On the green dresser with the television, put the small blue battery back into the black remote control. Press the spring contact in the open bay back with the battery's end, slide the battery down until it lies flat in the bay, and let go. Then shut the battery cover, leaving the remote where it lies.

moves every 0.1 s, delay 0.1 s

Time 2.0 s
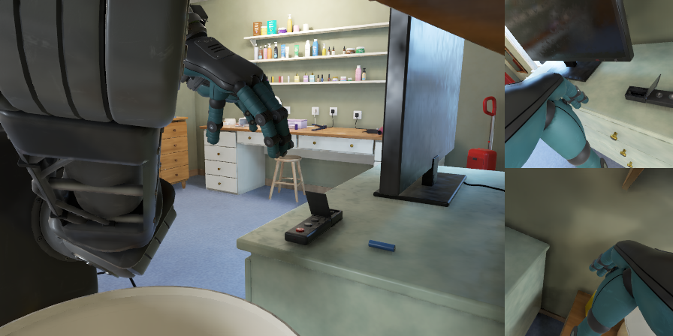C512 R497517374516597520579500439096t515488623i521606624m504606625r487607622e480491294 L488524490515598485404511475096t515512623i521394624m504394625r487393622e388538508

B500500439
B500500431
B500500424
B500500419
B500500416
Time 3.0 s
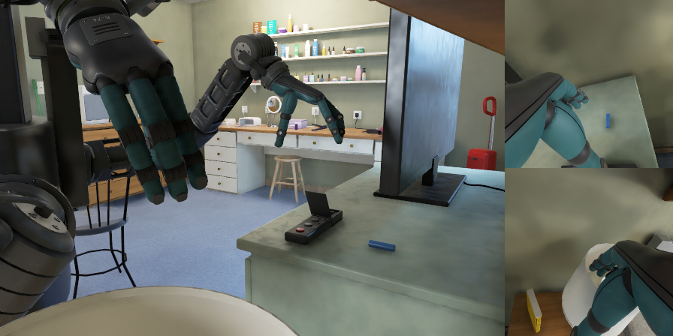C512 R480517330523597510539500408096t515488623i521606624m504606625r487607622e427492269 L528524436505598479404510525096t515512623i521394624m504394625r487393622e449538501

B500500447
B500500458
B500500470
B500500483
hold
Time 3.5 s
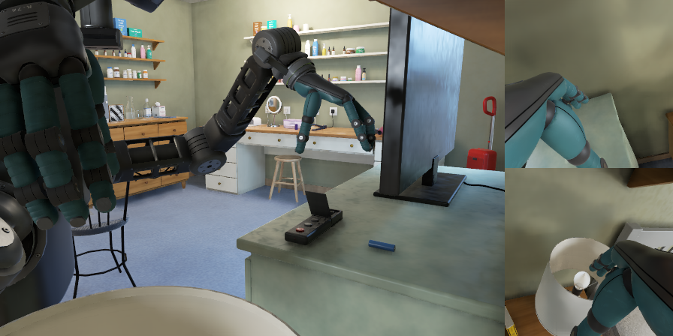C512 R470517319525597506525500403096t515488623i521606624m504606625r487607622e406491267 L534524416502598479409511540096t515512623i521394624m504394625r487393622e468538492

hold
hold
Lm500501500 B500500499
Li498500500m500515500r500508501
Li496500500m500547485r500538496
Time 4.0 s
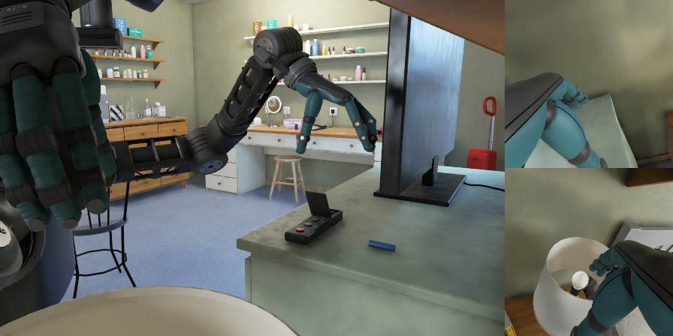C512 R470517319525597506524500403096t515488623i521606624m504606625r487607622e405491267 L535524415502598479409511540096t515512623i521394624m504395625r487393622e469538491

Li495500500m501555465r502563471
Lm502541453r502553450
Li498500500m502517465r503527454
Lr501505473
Lm501501495r500500491
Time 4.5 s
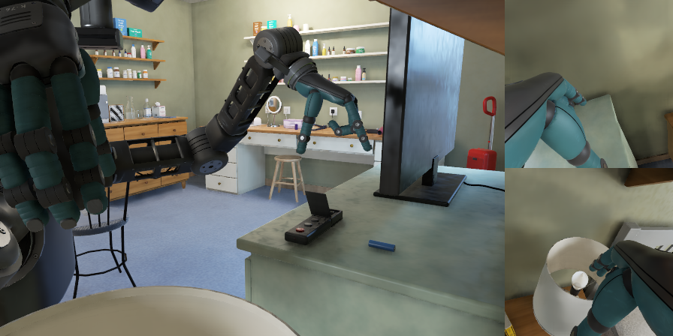C512 R470517319525597506524500403096t515488623i521606624m504606625r487607622e405491267 L535524415502598479409511540072t515512623i516395624m506456577r490460573e469539491

Lr500499496
L502500501501502500500t500489501i500511501
L505501502503507499500
L509503504505512498500t500486501i500513501
L511504506506515497500t500488500i500513500
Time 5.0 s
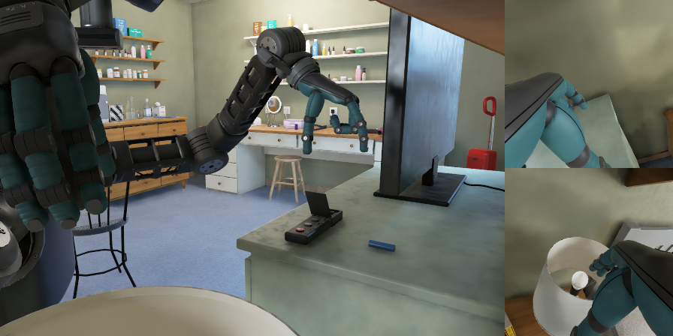C512 R470517319525597506524500403096t515488623i521606624m504606625r487607622e405491267 L536525416502598481412510546056t515502624i516405625m507456575r490460567e470538490

L513505508507517496500t500487500i500513500
L513506508507519496500t500487500i500511500
L513507508507519495500t500490500i500508500m500500499r500500499
L512507508507519495500t500498500i500503500
L512508508507518494500t500499500i500504500
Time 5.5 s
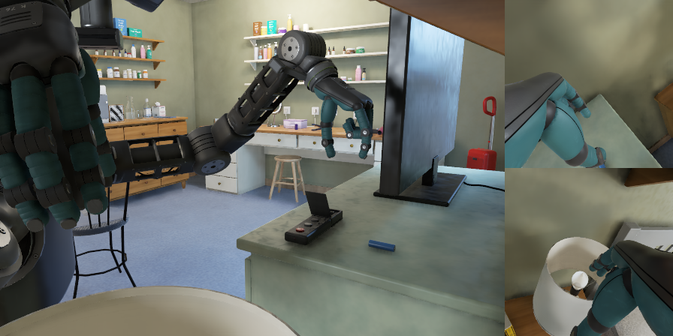C512 R470517319525597506524500403096t515488623i521606624m504606625r487607622e404491267 L542528420505600492431509572030t515484624i516422625m507456574r490460566e471538488

L512508508506518494500t501486498i501516498m500500498r500500498
L511509507505519493500t500501500i499500500m500501500r500500501
L511510508505519493500t499502500i499495500m500500501r500500501
L510511508505519493500t499507501
L510511508504518493500t500502500
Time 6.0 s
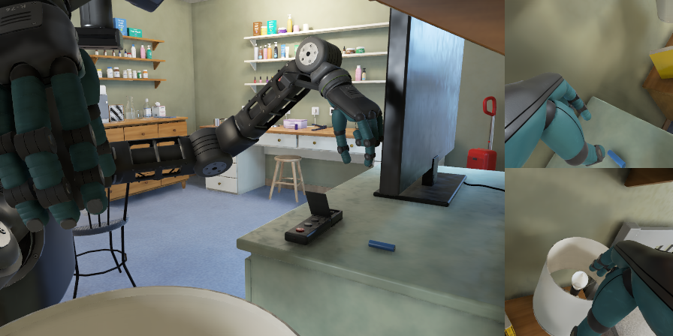C512 R470517319525597506524500403096t515488623i521606624m504606625r487607622e405491267 L548532424514599499458507591028t515483624i515424625m507456574r490460566e473538485

L510511507504518492500
L509512507503519491500
L509513507503519491500
L509514508502518492500
L508514506502518492500
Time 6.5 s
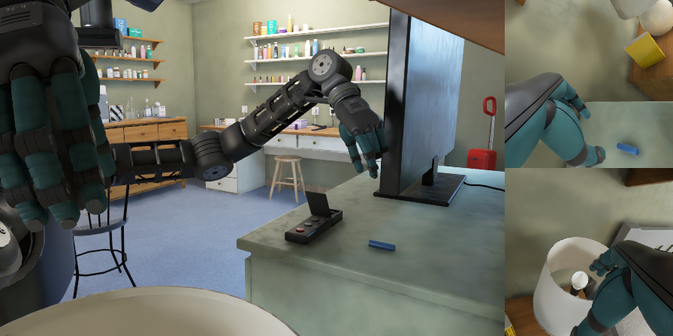C512 R470517319525597506524500403096t515488623i521606624m504606625r487607622e405491267 L554538428528596499490504599030t515484624i515423625m507456574r490460566e473541484

L507515506501519491500
L506516505500519491500
L506517505500518491500
L506517504499518491500
L505517503499519491500
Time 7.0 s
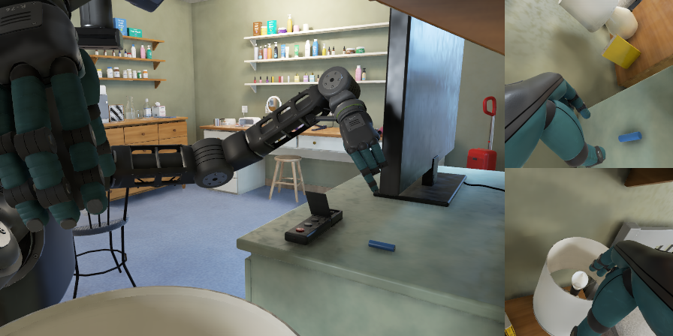C512 R470517319525597506524500403096t515488623i521606624m504606625r487607622e405491267 L557545430541591489522502597030t515484624i515423625m507456574r490460566e474545482

L504518502498519492500
L503517501498518492500
L503516501497516492500e501505498
L502514501497514493500e501504498
L501510501498510496500e500502498
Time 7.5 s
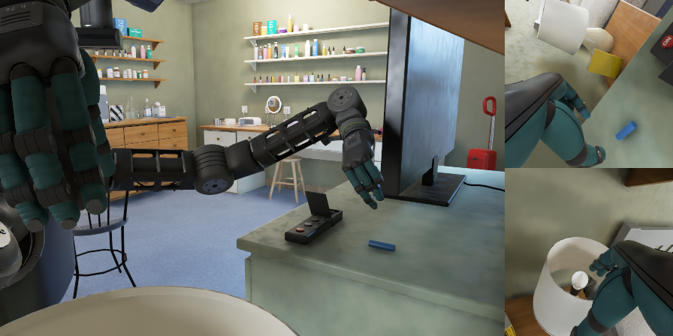C512 R470517319525597506524500403096t515488623i521606624m504606625r487607622e405491267 L560554431547583472551501586030t515484624i515423625m507456574r490460566e474548480

hold
L500501499
hold
hold
L498509499t500494500i500505500
L497518499500501500500
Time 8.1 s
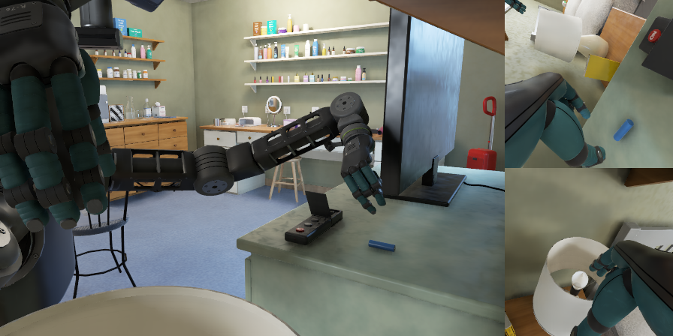C512 R470517319525597506524500403096t515488623i521606624m504606625r487607622e405491267 L560555430547582468556500583030t515484624i515423625m507456574r490460566e474549480

L496526499i500505500
L496528498t500496500i500505500
L497529498t500496500
L499528498500501499500t500496500i500504500
L501521498t500497499i500504499m500500499r500500499
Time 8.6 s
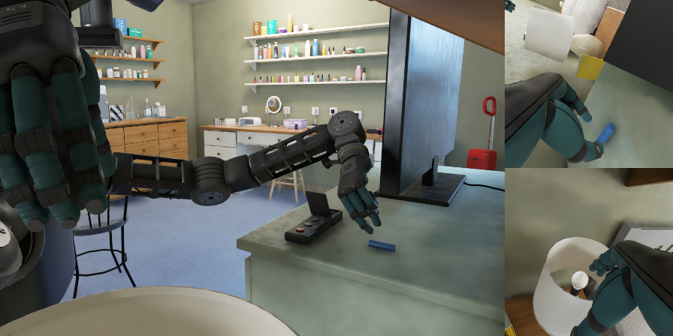C512 R470517319525597506524500403096t515488623i521606624m504606625r487607622e405491267 L558567430547582467557500582019t515477624i515430625m507456574r490460566e472557482

L501514498t500501500i501500500m499500500r500501500
Lt500497499i501504499m500500499r500500499
L500502500t500492499i501507499m500500497r500500497
hold
Lt500503501i499496501m500500501r500500501
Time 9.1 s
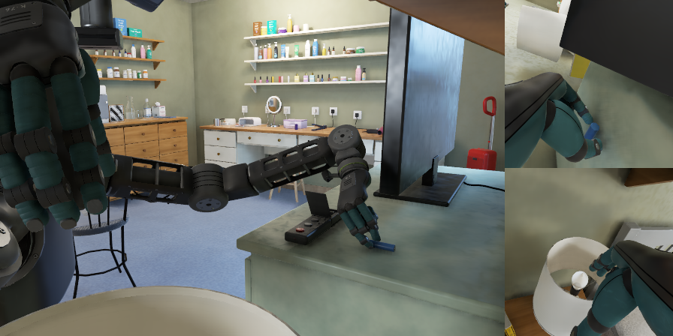C512 R470517319525597506524500403096t515488623i521606624m504606625r487607622e405491267 L558573429547582467558500582011t515472623i516436624m506456573r490460565e471560482

Lt500506501i499494501r500500503
hold
hold
hold
L500501500
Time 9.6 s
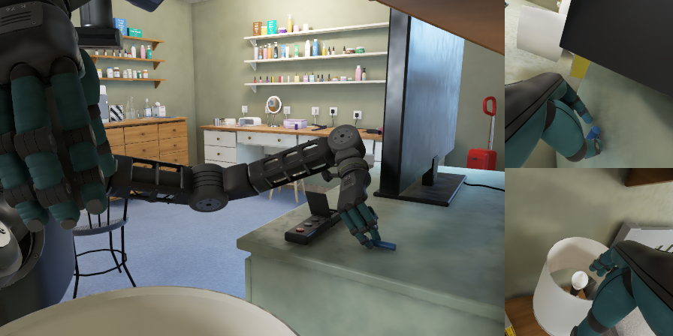C512 R470517319525597506524500403096t515488623i521606624m504606625r487607622e405491267 L558573429547582467558500582015t515474624i515433625m506456574r490460566e471560482

L500502500
hold
hold
Lt500495500i500503500
hold
Li500503500
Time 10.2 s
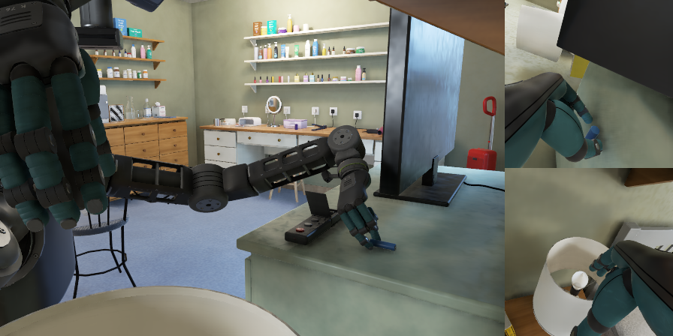C512 R470517319525597506524500403096t515488623i521606624m504606625r487607622e405491267 L558574429547582467558500582014t515474624i515433625m506456574r490460566e471561482

Lt500496500i500504500
hold
Lt500497500i500504500
Lt500496500i500505500
hold
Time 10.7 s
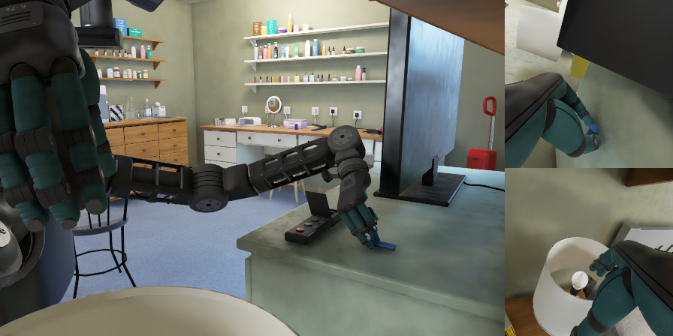C512 R470517319525597506524500403096t515488623i521606624m504606625r487607622e404491267 L558574429547582467558500582006t515467624i515437625m506456574r490460566e471561482

Lt500496500i501506500
Lt501500500i500502500
Lt501496499i501506498m500500499r500500499
Lt501492497i502510496m500500497r500500497
hold
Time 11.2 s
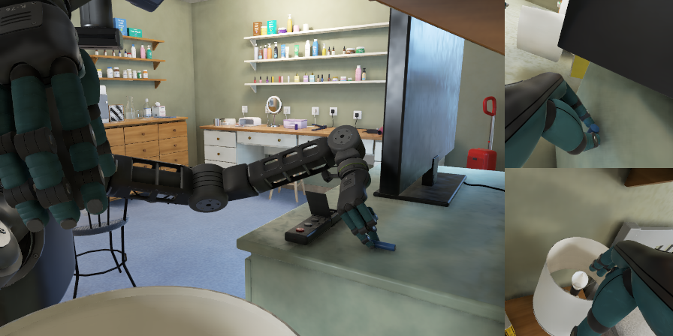C512 R470517319525597506524500403096t515488623i521606624m504606625r487607622e404491267 L558573429547582467558500582003t515466625i515440626m506456574r490460566e471561482

Lt500491497m500500497r500500497
Lt501491497i501508498m500500497r500500497
Lm500500497
Lm500500497r500500497
hold
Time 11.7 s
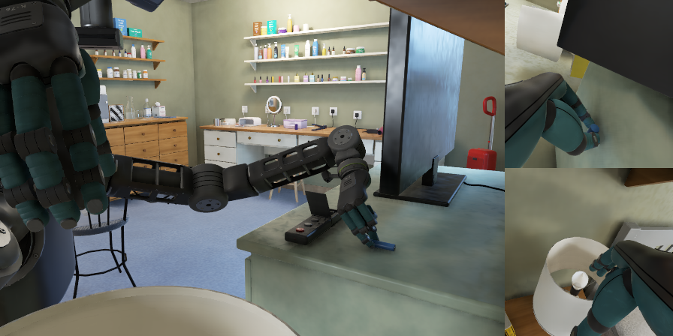C512 R470517319525597506524500403096t515488623i521606624m504606625r487607622e405491267 L558574429547582467558500582002t515465624i516441625m507456569r490460561e471561482

L500499500m500500497r500499497
L500496500
L500490500501498501500t500492498i501507498m500500497r500499498
L500485500501495501500t500495499i501505499r500499499
L499482502501491501500t500496499i501504499m500500501r500499501
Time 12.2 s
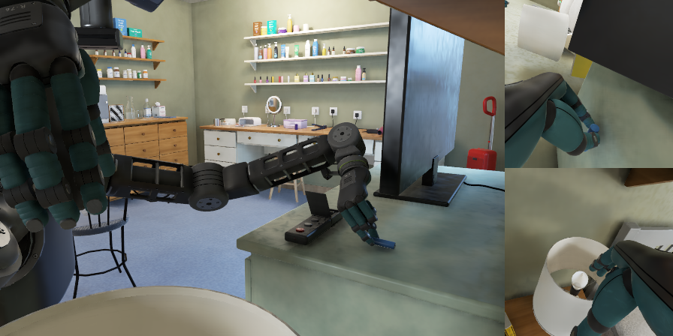C512 R470517319525597506524500403096t515488623i521606624m504606625r487607622e405491267 L558571429547582468556500583002t515465624i516441626m507456565r490458557e471560482

L497482505501486502500r500500502
L496482508501482503500m500500503e492497518
L496484510501481504500
L496486512501481504500
L495488513501481503500
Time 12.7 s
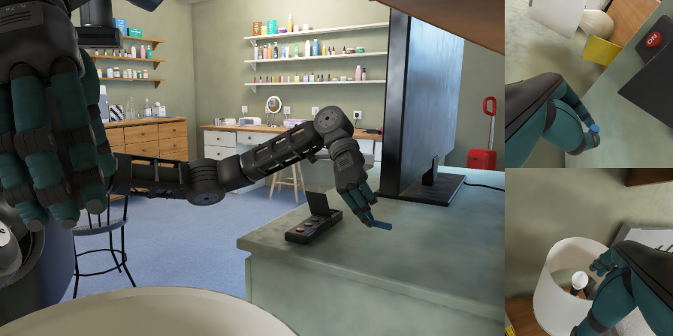C512 R470517319525597506524500403096t515488623i521606624m504606625r487607622e405491267 L557563433550585483533500595002t515465624i516440626m507456567r490458559e469558488

L494490514501481503500t501495499r500500501
L494491515501481503500
L494492516500481504500
L494493516500481504500
L494494516500482504500
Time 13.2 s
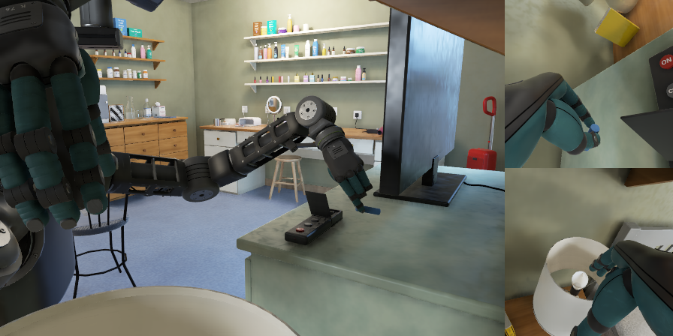C512 R470517319525597506524500403096t515488623i521606624m504606625r487607622e405491267 L554558441547588500500500600002t515465624i516440626m507456567r490458560e464558495

L494495516500482504500
L494496516499481503500
L493497517499481503500
L493498517499481503500
L493499517499481504500
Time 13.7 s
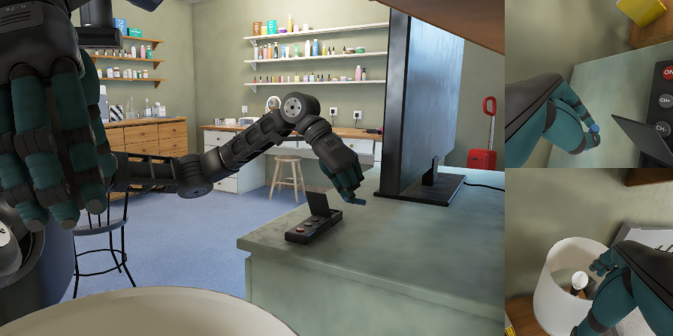C512 R470517319525597506524500403096t515488623i521606624m504606625r487607622e405491267 L550556450539591513468500595002t515465624i516440626m507456567r490458560e459557502

L493500517499481504500
L493501517498481504500
L492502517498481503500
L492503516498481503500
L491504515498481503500
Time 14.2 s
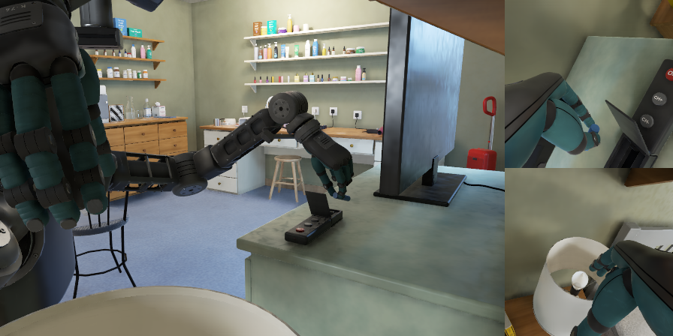C512 R470517319525597506524500403096t515488623i521606624m504606625r487607622e405491267 L546557458528594521439500579002t515465624i516440626m507456567r490458560e454557506

L491505514498481503500e489499510
L491507513498483502500
L492508509498486502500
L495507504499490501500
hold
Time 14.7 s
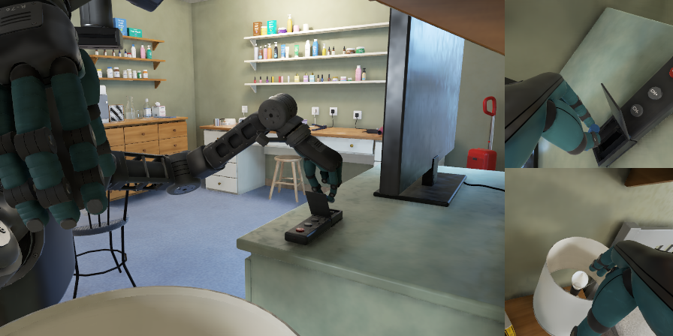C512 R470517319525597506524500403096t515488623i521606624m504606625r487607622e405491267 L541560464517596524419500558002t515465624i516440626m507456567r490458560e449557511

L500500500500499500500
hold
hold
L498508495503500498500
L497515492505499497500
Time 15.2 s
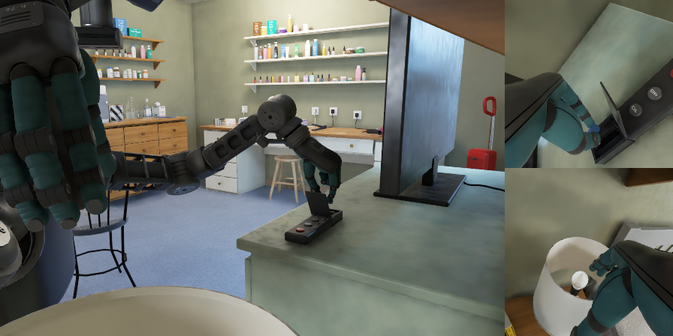C512 R470517319525597506524500403096t515488623i521606624m504606625r487607622e405491267 L541560464517595525417500556002t515465624i516440626m507456567r490458560e449558511

L497518493505499497500
L499515497
L500511500
L501509502
L502506503
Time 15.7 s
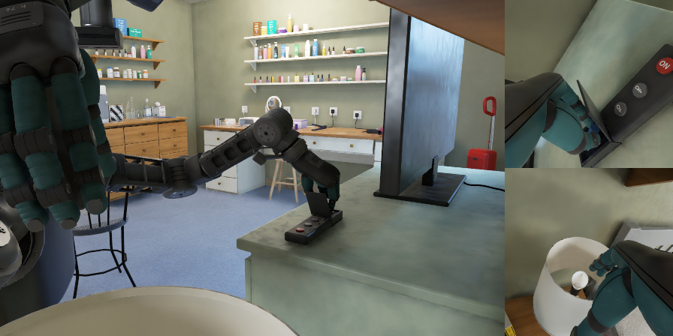C512 R470517319525597506524500403096t515488623i521606624m504606625r487607622e405491267 L540568462520593530417500555002t515465624i516440626m507456567r490458560e447561511

L503505504
L502503503
hold
hold
L500499500t500497499i500504499
L500497500t500499500i500501500
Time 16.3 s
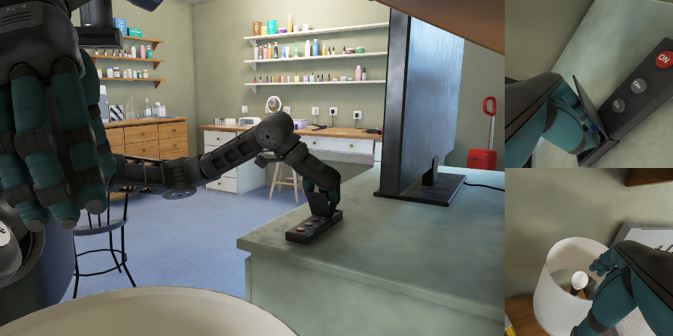C512 R470517319525597506524500403096t515488623i521606624m504606625r487607622e405491267 L541569464520593530417500556002t515465624i516440626m507456567r490458560e446562511

L500495500t500501500i500499500
L500494500t500503500i500497500
L500494500t500505500i500495500
L500495500m500500501r500500501
L500497500i499498500m500501503r500501503
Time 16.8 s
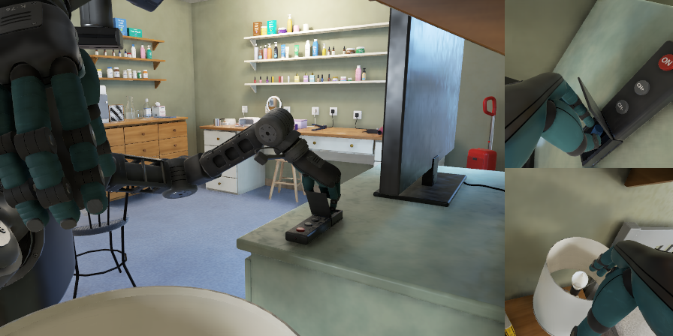C512 R470517319525597506524500403096t515488623i521606624m504606625r487607622e405491267 L541567464520593530417500556007t515468624i516437626m507456567r490458560e447561511

Lm500502504r500501504
Lm500501504r500501504
hold
Lm499500502r500500502
L500499500t500494500i501507500m499499502
Lr500500501
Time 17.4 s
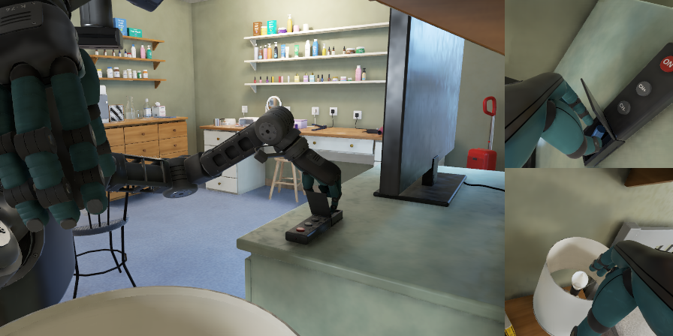C512 R470517319525597506524500403096t515488623i521606624m504606625r487607622e405491267 L541567464520593530417500556010t515471625i515435626m507457572r490460565e447560511

L500499499i501508500
Lt500495500i501508500
Lt500495500i501507499
L500502500t500495500i501506499
L500504500t500495500
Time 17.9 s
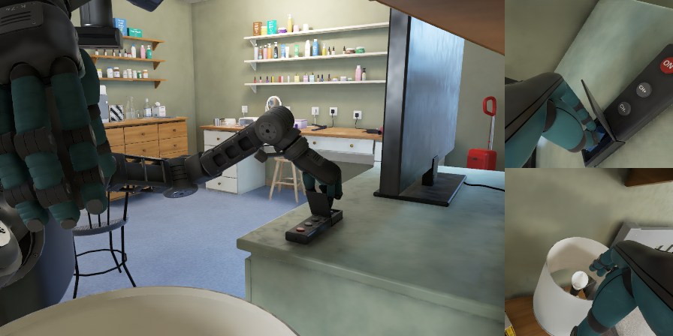C512 R470517319525597506524500403096t515488623i521606624m504606625r487607622e405491267 L541566463520593530417500556000t515462625i517446626m506456574r490460566e448560511

L500506501t500496499i500504499
L501507501t500490496i501511496m500500498r500500498
L501507502t501485494i502516494m500500497r500500497
L501507502t501489496i502512496m500500497
L501505501t502487496i503513495m500500497r500500497
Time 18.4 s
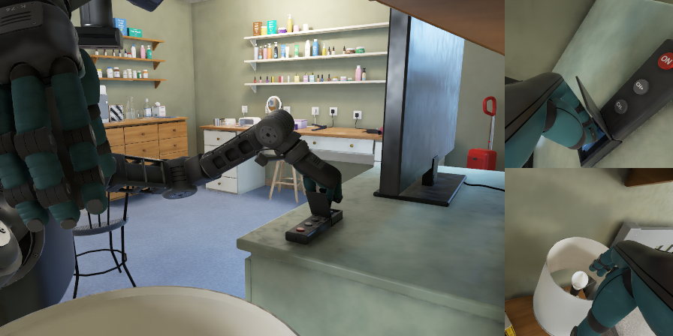C512 R470517319525597506524500403096t515488623i521606624m504606625r487607622e405491267 L541569464520593530417500556000t515459624i517449625m506456572r490459564e447561511

L501504501t501490497i501508497m500500497r500500497
L500503500t501495499i500502499m500500497
Lt500496499i498499500m501500500r500499500
Lt501497500i500499501m500500503r500500503
Lm500500504r500500504
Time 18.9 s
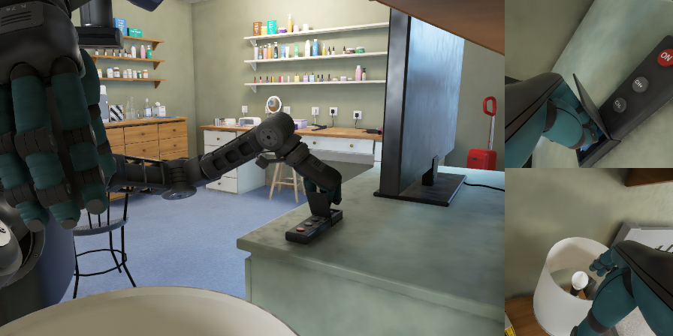C512 R470517319525597506524500403096t515488623i521606624m504606625r487607622e405491267 L542570464520593530417500556000t514461625i517450625m506456568r490459561e446562511

L499500501t502484495i502513495
L499489499t503479492i503520492m500500497r500500497
L497474497i504519492m500500497r500500497
L494460492t502488496i502512496m500500497r500500497
L490456487t502499499i500499500
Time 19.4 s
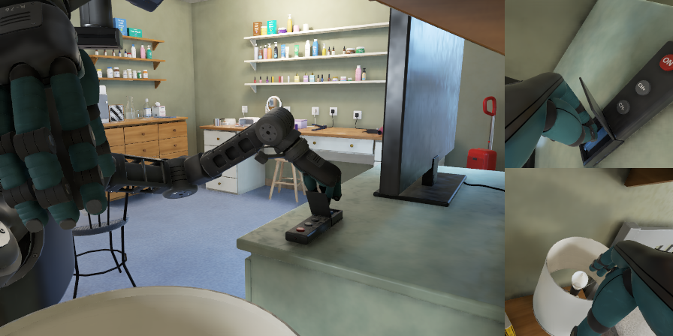C512 R470517319525597506524500403096t515488623i521606624m504606625r487607622e405491267 L541565464520593530417500556000t513458625i517450625m506456569r490459562e448560511

L487462481502500499500t503489496i502509496m500500501
L485470478504500498500t503483494i503516494m500500499r500499499
L484484477505500497500t503479492i503520492m500500497r500499498
L484494478505500496500r500499497
L487505481505500496500t503495499i500504499m500500497e501497500
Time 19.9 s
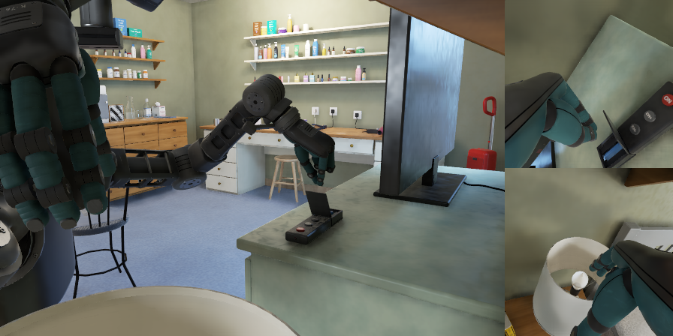C512 R470517319525597506524500403096t515488623i521606624m504606625r487607622e404491267 L535549455522591534417500556000t513458624i517449625m506456568r490459560e454553508

L491510486505500497500t503500500i500498501m500500501r500500501e500500500
L496516495505500497500t503500500m500500504r500501504
L501517501505500497500t502497499i501500500m500500506r500501505
L506513510505500497500t501495498i500503499
L511506516505501497500t501493497i500505498m500500502
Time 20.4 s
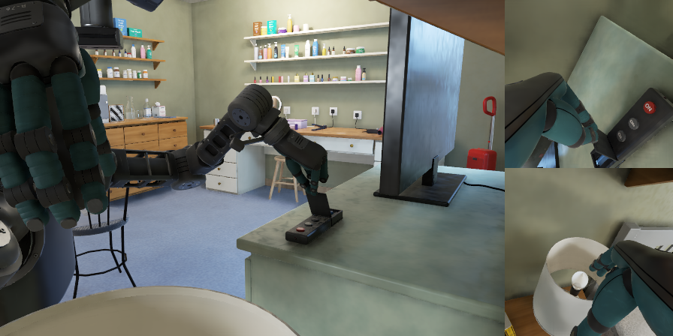C512 R470517319525597506524500403096t515488623i521606624m504606625r487607622e405491267 L531554450528587542417500555000t513460625i518449626m506456569r490459562e453554508

L515501523505500497500t501496498i500501499
L518499526504500497500t501498499i500499500r500500501
L519501528m500500501
L520506529m500500502r500500502
L518514527
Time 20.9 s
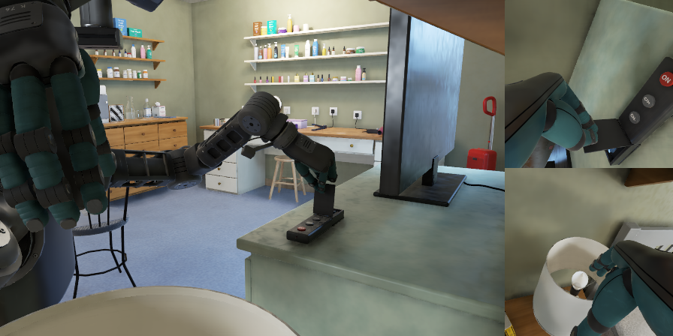C512 R470517319525597506524500403096t515488623i521606624m504606625r487607622e405491267 L539555461532582548417500556000t513461624i518451625m506456571r490459564e450554511

L515518522
L510520516
L507519511
L505517507
L503514504t502495499i500499500
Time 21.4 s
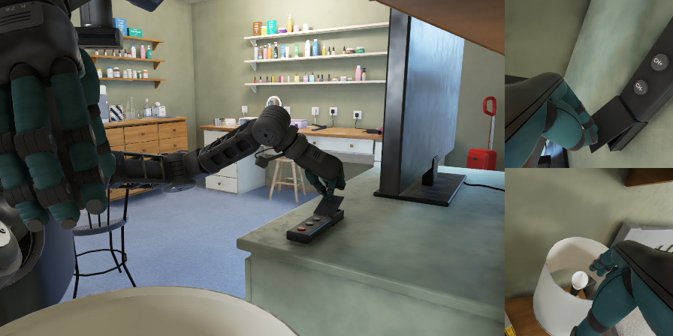C512 R470517319525597506524500403096t515488623i521606624m504606625r487607622e405491267 L546563471532582548417500556000t513461624i518451625m506456573r490459565e446558513

L501510502t502492498i500503499m500500499r500500499
L501508501t503489497i501505498m500500498r500500498
Lt502492498i500503499
L500502500t502493498i500502499
Lt502494499i499500500
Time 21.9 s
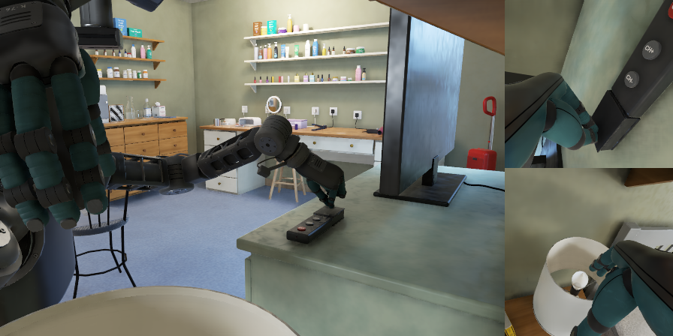C512 R470517319525597506524500403096t515488623i521606624m504606625r487607622e405491267 L547567472532582547417500556000t513461625i518452625m506456571r490459563e445559513

Lt502495499i500499500m500500501r500500501
Lt502496499i500497501
Lt502497499i500497501m500500502r500501502
Lm500500502
Lt502495499i500499500
L500497500t502500500i500496501
L499486500t501517502i498478503
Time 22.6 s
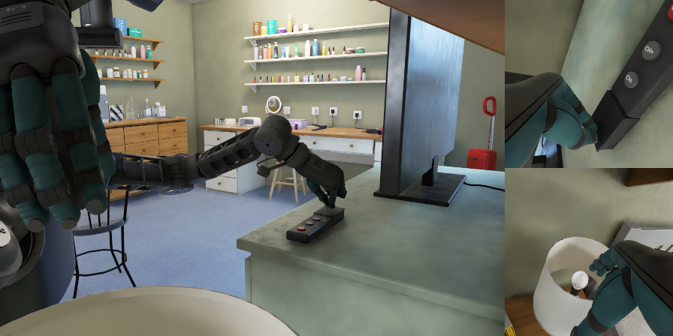C512 R470517319525597506524500403096t515488623i521606624m504606625r487607622e405491267 L547567472532582548417500556000t513461625i517450625m506456574r490460565e445559514

L497472499t501535501i498465503r500500501
L494461498t501540499i498458500
L489457497i499470497
L484456496t501513498i500482497e505479501
L482462495
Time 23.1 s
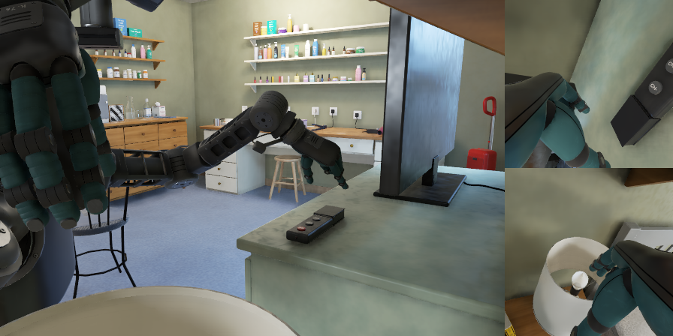C512 R470517319525597506524500403096t515488623i521606624m504606625r487607622e404491267 L543552471532582548417500556054t515502625i515410628m506456574r490460566e447554513

L483469495i500495498
L487480496t500499500i499496498
L493490498i499496498
Li500496498
Li500496498
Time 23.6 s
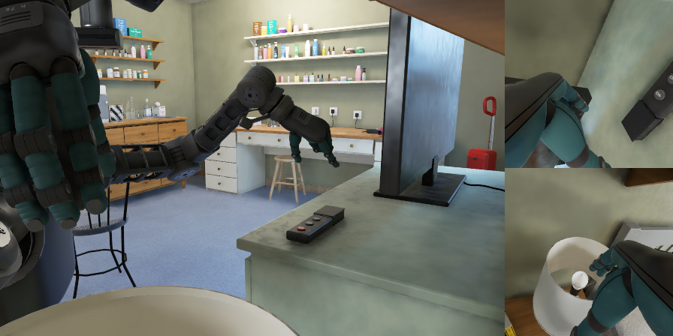C512 R470517319525597506524500403096t515488623i521606624m504606625r487607622e405491267 L537541470532582548417500556056t515503624i515408627m506456574r490460566e448548514

Li500496498
Li500496498
Li500496498
Li500496498
Li500496498
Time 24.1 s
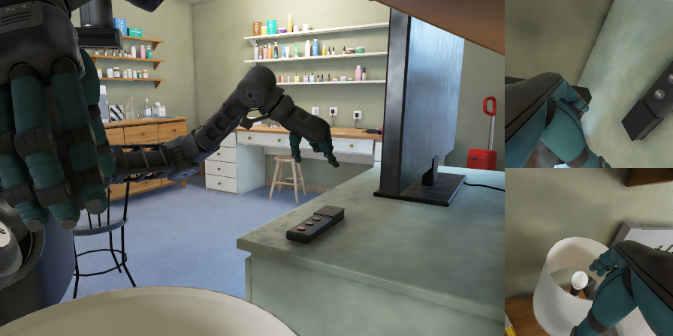C512 R470517319525597506524500403096t515488623i521606624m504606625r487607622e405491267 L537541470532582548417500556055t515502625i515408627m506456574r490460566e448548514

Li500496498
Li500496498
